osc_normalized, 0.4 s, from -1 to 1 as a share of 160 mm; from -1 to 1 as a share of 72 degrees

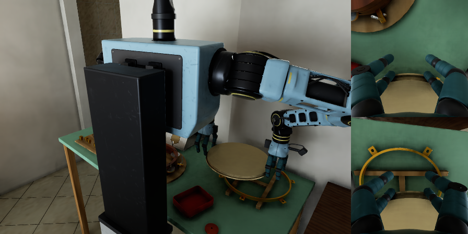R 378 -287 106, 0 -2 -100, -100 0 0, 56, tips 19 -36 131, 19 36 131, -19 37 131, -19 -37 131. L 377 21 108, 0 1 -100, 100 1 0, 56, tips 19 36 131, 19 -36 131, -19 -37 131, -19 37 131. Base. Camera -471 -414 651, 75 54 -38, 58 -81 0

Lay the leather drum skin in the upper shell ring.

[-0.177, 0.459, 0.001, -0.003, -0.001, -0.017, 0.01, 0.000, 0.000, 0.000, 0.000, 0.000, 0.000, 0.000, 0.000, 0.000, 0.000, 0.006, 0.002, -0.140, 0.459, -0.003, -0.002, -0.001, -0.020, 0.00, 0.000, 0.000, 0.000, 0.000, 0.000, 0.000, 0.000, 0.000, 0.000, 0.000, 0.000, 0.000, 0.000, 0.000, 0.000]
